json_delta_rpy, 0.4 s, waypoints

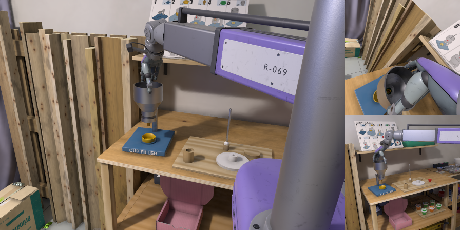R 645 514 1052, -2 1 -100, 91 41 -1, 93, tips 15 -11 121, 21 107 117, 5 107 122, -12 106 119, -28 99 100. Camera -269 268 1300, 92 15 -36, 17 -99 3

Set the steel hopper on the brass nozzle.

{"arm": {"position": {"x": 4.0, "y": -0.6, "z": -2.5}, "rotation": {"roll": -0.6, "pitch": 0.1, "yaw": -57.2}, "grip": 0.95, "thumb": {"thumb_x": -0.6, "thumb_y": 7.9, "thumb_z": 1.0}, "index": {"index_x": -1.0, "index_y": -9.1, "index_z": 3.0}, "middle": {"middle_x": 0.0, "middle_y": -7.1, "middle_z": 2.0}, "ring": {"ring_x": 1.0, "ring_y": -5.1, "ring_z": 1.0}, "little": {"little_x": 0.1, "little_y": 0.0, "little_z": 0.0}}}
